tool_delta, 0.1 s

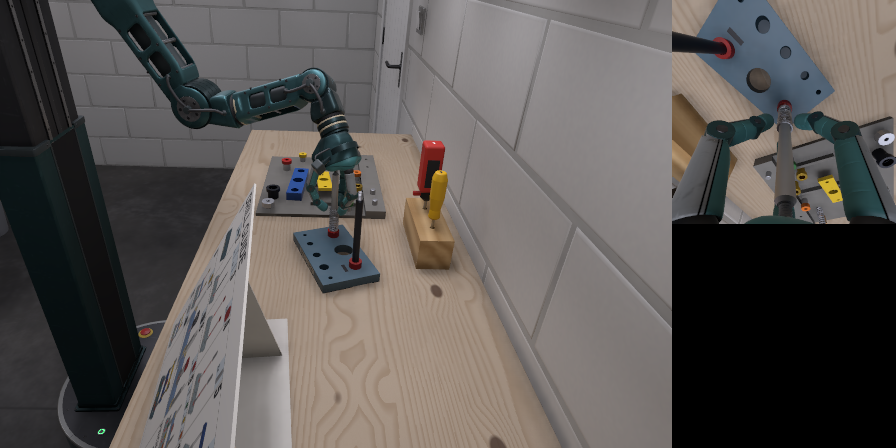R 14 449 850, 0 100 0, -61 0 79, 29, tips 0 -23 153, 20 12 152, -20 11 152. Base. Camera 547, 2 51 86, 100 -4 0

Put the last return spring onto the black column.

R500500487500500500501t500500500i500500500m500500500 B500500500
